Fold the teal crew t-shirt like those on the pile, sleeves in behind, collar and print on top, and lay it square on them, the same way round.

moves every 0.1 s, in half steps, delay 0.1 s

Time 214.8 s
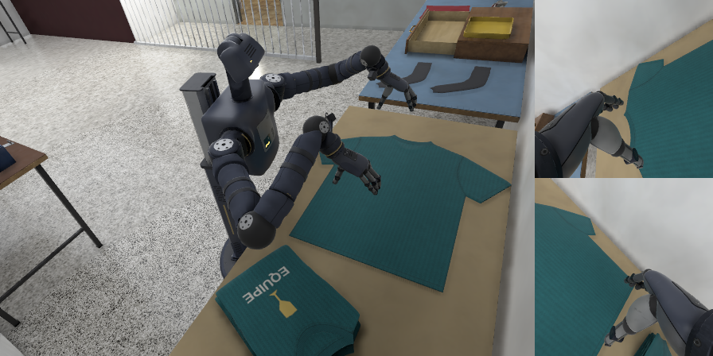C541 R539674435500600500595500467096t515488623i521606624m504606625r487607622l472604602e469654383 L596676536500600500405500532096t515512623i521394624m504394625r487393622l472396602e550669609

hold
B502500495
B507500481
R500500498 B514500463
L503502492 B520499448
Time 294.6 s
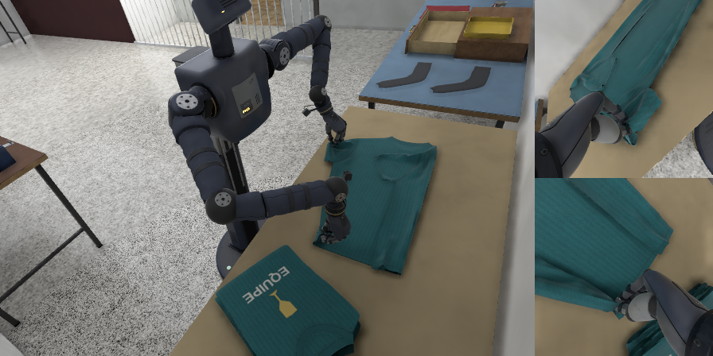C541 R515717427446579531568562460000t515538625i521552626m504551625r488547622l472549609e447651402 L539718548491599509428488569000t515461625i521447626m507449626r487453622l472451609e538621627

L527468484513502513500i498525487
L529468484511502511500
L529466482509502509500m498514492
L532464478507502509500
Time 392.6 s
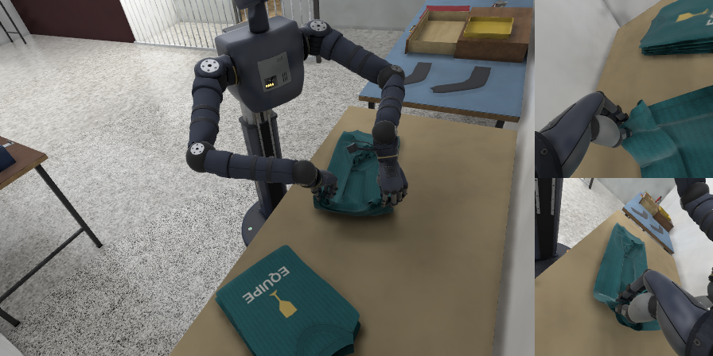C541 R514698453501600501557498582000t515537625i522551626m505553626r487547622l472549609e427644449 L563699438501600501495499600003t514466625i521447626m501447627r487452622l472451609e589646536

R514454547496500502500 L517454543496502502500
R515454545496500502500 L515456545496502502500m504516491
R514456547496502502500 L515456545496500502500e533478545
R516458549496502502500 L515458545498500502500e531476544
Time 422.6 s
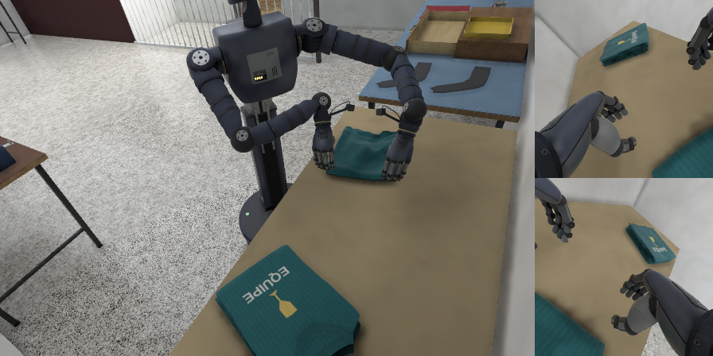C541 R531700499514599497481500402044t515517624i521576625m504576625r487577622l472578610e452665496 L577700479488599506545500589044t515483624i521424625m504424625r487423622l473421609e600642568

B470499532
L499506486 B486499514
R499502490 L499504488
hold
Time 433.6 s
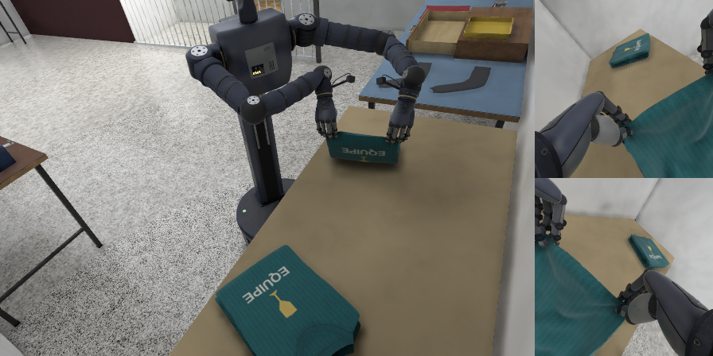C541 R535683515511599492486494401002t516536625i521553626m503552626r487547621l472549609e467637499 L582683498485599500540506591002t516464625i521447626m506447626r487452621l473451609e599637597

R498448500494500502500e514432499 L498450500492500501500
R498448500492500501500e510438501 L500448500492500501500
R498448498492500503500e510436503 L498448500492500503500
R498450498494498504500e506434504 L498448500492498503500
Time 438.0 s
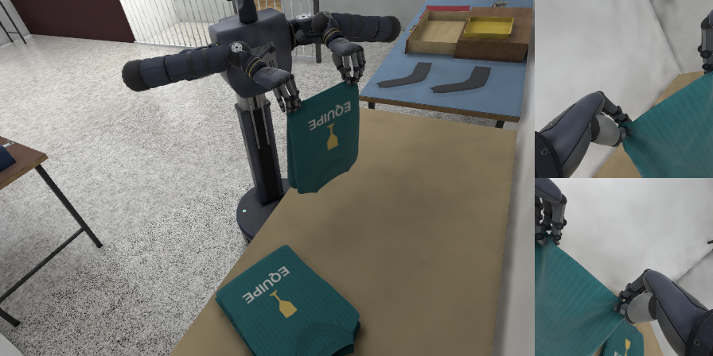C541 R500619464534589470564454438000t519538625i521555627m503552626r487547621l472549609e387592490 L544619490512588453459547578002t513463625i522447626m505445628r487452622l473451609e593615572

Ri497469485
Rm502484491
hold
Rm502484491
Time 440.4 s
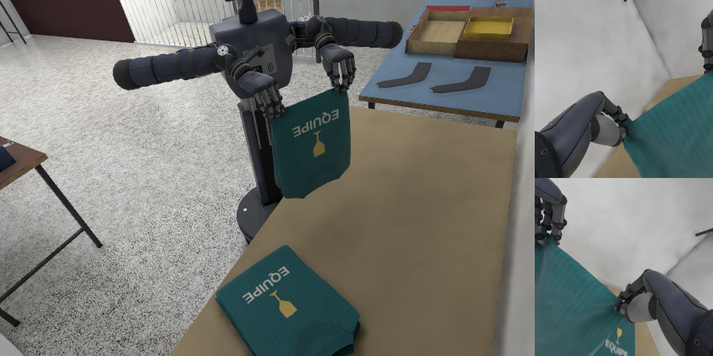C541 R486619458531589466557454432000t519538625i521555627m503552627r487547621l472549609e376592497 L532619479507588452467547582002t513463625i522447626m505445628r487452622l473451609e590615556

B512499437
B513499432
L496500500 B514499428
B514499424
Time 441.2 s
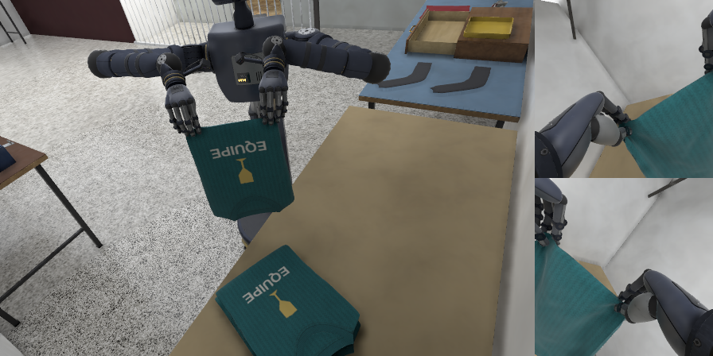C541 R426619449514589457524454414000t518538625i521554627m503551627r487547621l472549609e342592530 L476619449487588454504547588002t515463625i521447627m504445628r487452622l473451609e561615494

B514499424
B513499427
B512499431
B511499437
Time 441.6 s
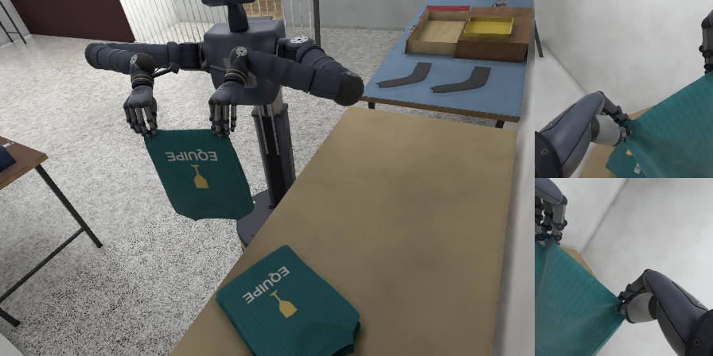C541 R393619455504589455503454411000t518538625i521554627m503551627r487547621l472549609e330592553 L443619444476588458524547585002t515463625i521447627m504445628r487452622l473451609e535615468

B509499444
B508499452
R504498500 L504498500 B507499460
B505499470
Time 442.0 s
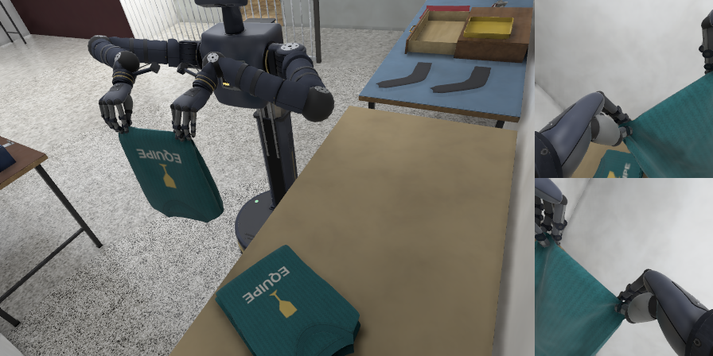C541 R371619464496589454488454412000t518538625i521554627m503551627r487547621l472549609e326592572 L418619445470588462538547580002t516463625i521447627m504445628r487452622l473451609e513615453

L504500500 B503499479
R504498498 B501499488
L506498500 B504499495
B513499498
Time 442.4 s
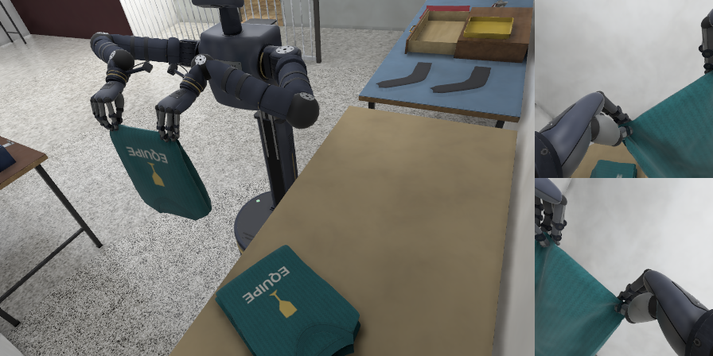C541 R363619469493589455483454413000t517538625i521554627m503551627r487547621l472549609e325592579 L409619446467588464543547577002t516463625i521446627m504445628r487452622l473451609e505615449

B527499500
R492506493 B540499506
B550500511
B556501511
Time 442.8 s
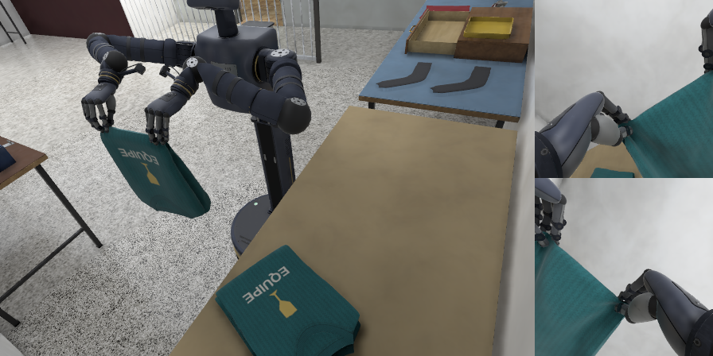C541 R358618466492589454481454413000t517538625i522554627m503551627r487547621l472549609e319592573 L403618442466587465544548576002t516463625i521446627m504445628r487452622l473451609e496615439

B560501510
B561501508
B559502507
B552502506
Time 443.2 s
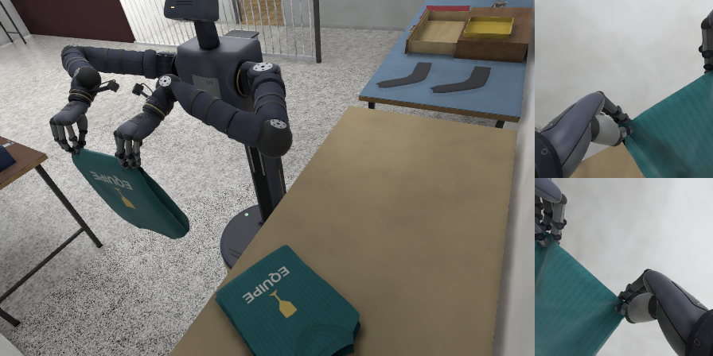C541 R342619440492589455481454413000t517538625i522554627m503551627r487547621l472549609e305592551 L388619417467588465544547576002t516463625i521446627m504445628r487452622l473451609e483615418

B543502504
B532502502
B519502502
B507502501
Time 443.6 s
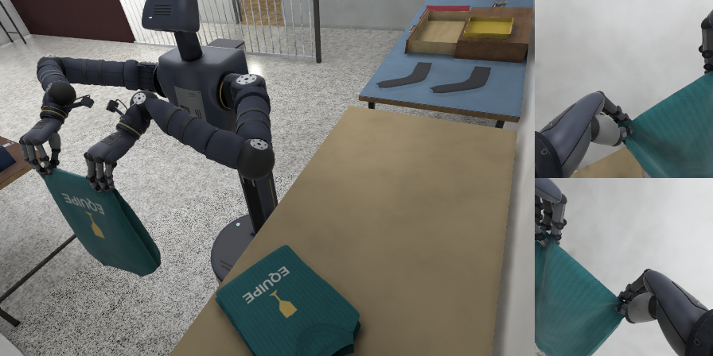C541 R332620422493589455482455413000t517538625i522554627m503551627r487547621l472549609e295592534 L378620400467588465544547577002t516463625i521446627m504445628r487452622l473451609e474615402

B502502505
B502502513
L500500500 B504502524
R501502492 L501504492 B506502534
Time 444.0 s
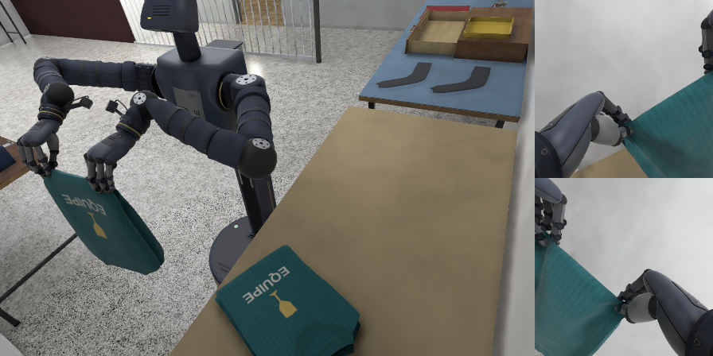C541 R334619420494589454484454413000t517538625i521554627m503551627r487547621l472549609e294592528 L380619398468587464542548578002t516463625i521446627m504445628r487452622l473451609e476615402

B509502543
B510502550
R504498500 B511502557
L504498502 B512502563
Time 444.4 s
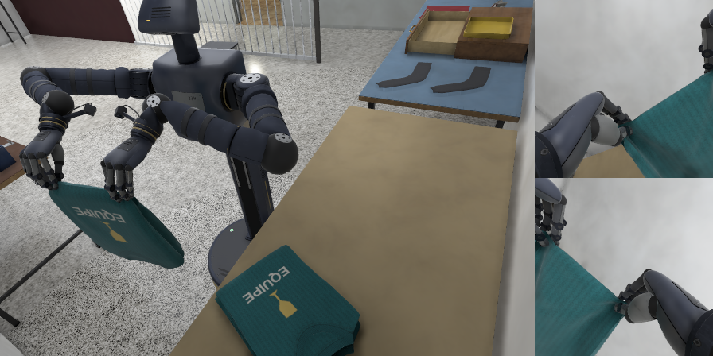C541 R347619404500589454496454411000t518538625i521554627m503551627r487547621l472549609e293592508 L396619389473588460531547582002t516463625i521446627m504445628r487452622l473451609e490615406

B513502568
R502500498 B514502573
B515503577
B515503578
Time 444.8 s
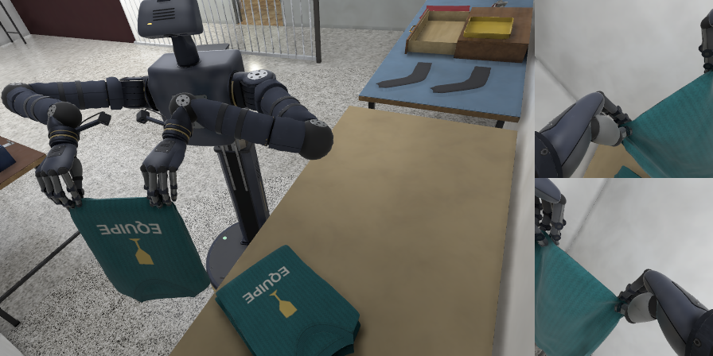C541 R372619385509589455514454412000t518538625i521554627m503551627r487547621l472549609e298592475 L423619380482588455514547587002t515463625i522447627m504445628r487452622l473451609e512615416

B515503578
B514503578
Rt503546473 B514503577
B514503575
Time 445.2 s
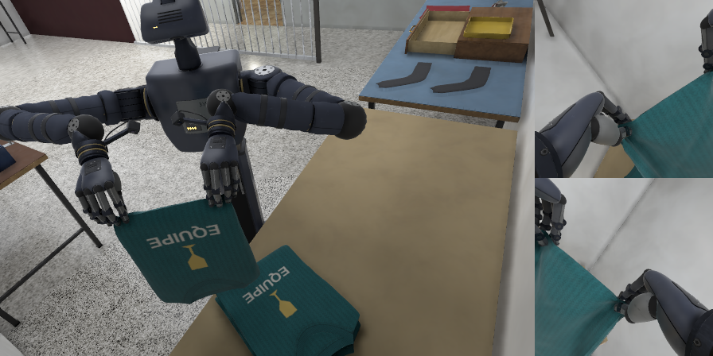C541 R406619370520589459535455418000t519538625i521554627m503550626r487547621l472549609e312592439 L456619377493588452492547588002t514463625i522447627m505445628r487452622l473451609e534615434

B514503572
B512503567
Ri496469484 L500498502 B511503561
B510502555
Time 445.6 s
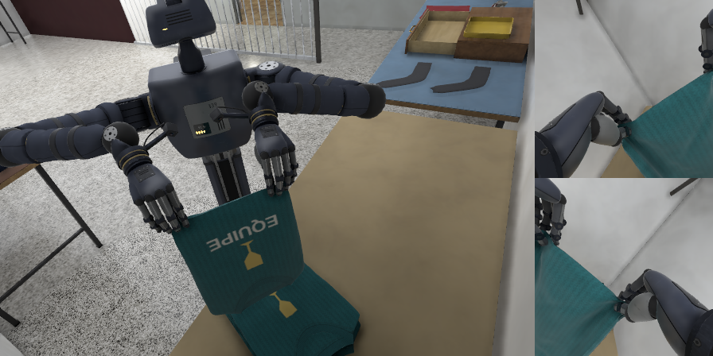C541 R440619363528589464552455428000t519539625i521555627m503550626r487547621l472549609e332592409 L487619381504588452473547584002t513463625i522447627m505445628r487452622l473451609e550615454

B508502547
B507502540
L496498500 B505502533
B504502524
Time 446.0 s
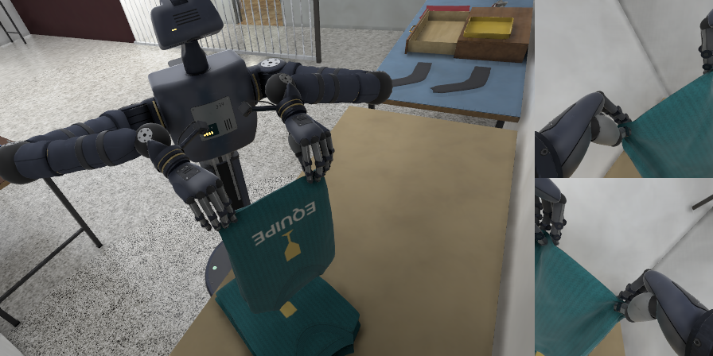C541 R462619363533589469563455437000t520539625i522555627m503550626r487547621l472549609e349592392 L506619389511588453460547579002t513463624i522447626m505444628r487452622l473451609e558615469

R496498500 B502502515
R494498500 L496498500
hold
hold
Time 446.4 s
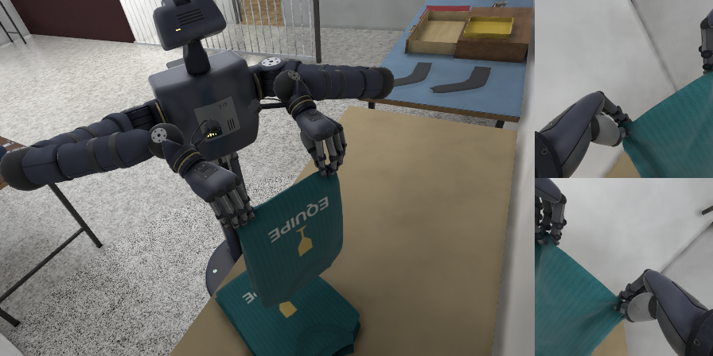C541 R469619363535589470565455440000t520539625i522555627m503550626r487547621l472549609e355592388 L512619390513588453457547577002t513463624i522447626m505444628r487452622l473451609e559615473

hold
hold
hold
hold
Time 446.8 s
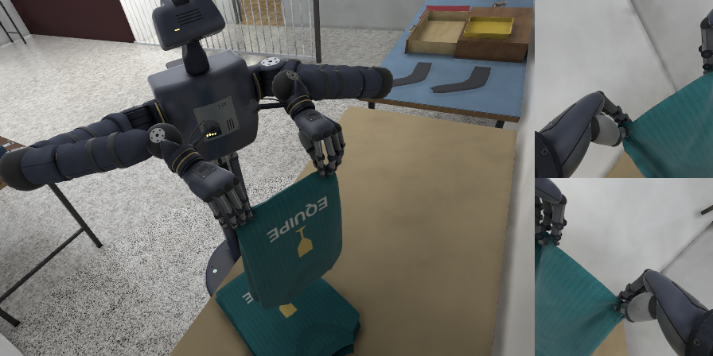C541 R469619363535589471565454440000t520539625i522555627m503550626r487547621l472549609e355592388 L512619391513588454457547577002t513463624i522447626m505444628r487452622l473451609e559615474

hold
B500500500
hold
hold
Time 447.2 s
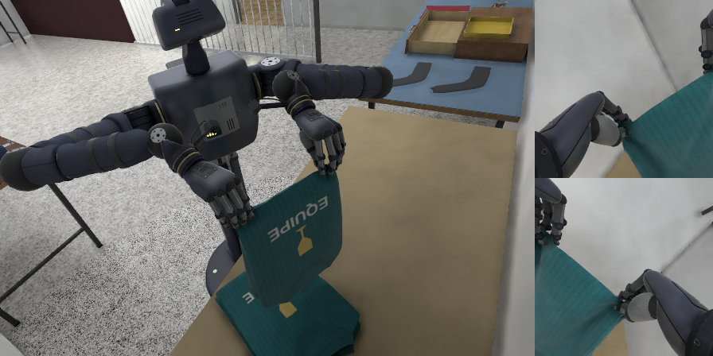C541 R469619363535589471566454440000t520539625i522555627m503550626r487547621l472549609e355592387 L512619391513588454457547577002t513463624i522447626m505444628r487452622l473451609e559615474

hold
hold
hold
hold
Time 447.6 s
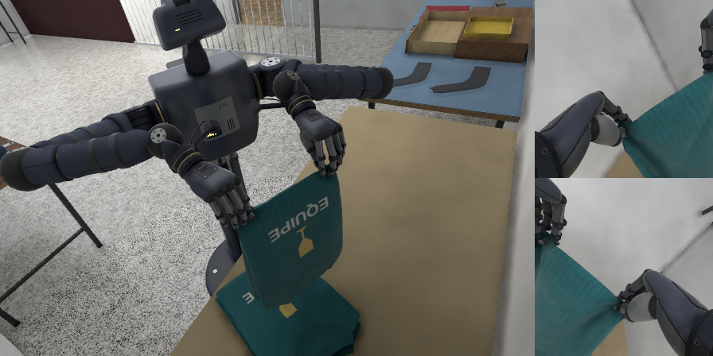C541 R469619363535589471566454440000t520539625i522555627m503550626r487547621l472549609e355592387 L512619391513588454457547577002t513463624i522447626m505444628r487452622l473451609e559615474

hold
hold
hold
hold
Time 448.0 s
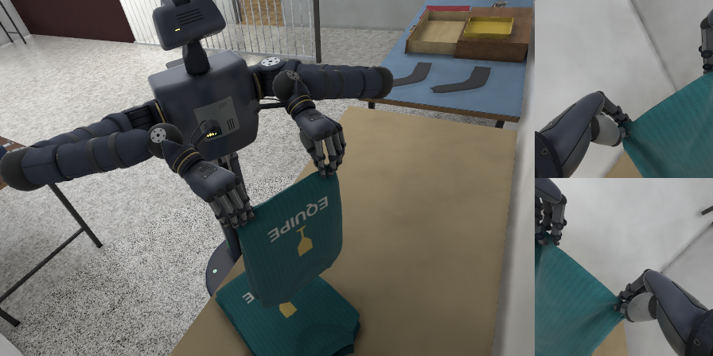C541 R469619363535589471566454440000t520539625i522555627m503550626r487547621l472549609e355592387 L512619391513588454457547577002t513463624i522447626m505444628r487452622l473451609e559615474

hold
hold
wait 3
R500500498 L500498496
R503500492 L499498492
